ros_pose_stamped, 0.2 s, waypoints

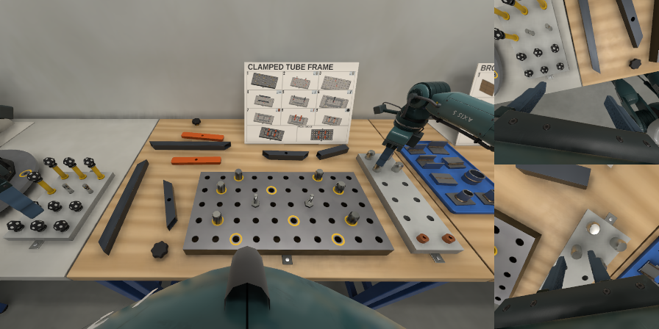R 561 -436 929, 0 0 -100, 70 -71 0, 42. L 320 431 1054, 0 0 -100, -44 -90 0, 110. Base. Head 0 45. Camera 111 0 1351, 71 0 -71, 0 -100 0
right_pose: {position: {x: 0.5608, y: -0.4362, z: 0.9294}, orientation: {x: -0.925, y: -0.380, z: -0.001, w: 0.002}}
right_gripper: {position: 0.0418}
left_pose: {position: {x: 0.3197, y: 0.4313, z: 1.0536}, orientation: {x: 0.975, y: -0.223, z: 0.000, w: 0.001}}
left_gripper: {position: 0.1100}
base: {forward: 0.0000, left: 0.0000, turn_left: 0.000}
head: {pan: 0.000, tilt: 0.785}

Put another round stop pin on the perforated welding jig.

right_pose: {position: {x: 0.5608, y: -0.4362, z: 0.9224}, orientation: {x: -0.925, y: -0.380, z: -0.001, w: 0.001}}
left_pose: {position: {x: 0.3195, y: 0.4311, z: 1.0539}, orientation: {x: 0.975, y: -0.223, z: 0.000, w: 0.001}}
base: {forward: -0.0002, left: 0.0001, turn_left: 0.000}
head: {pan: -0.002, tilt: 0.785}
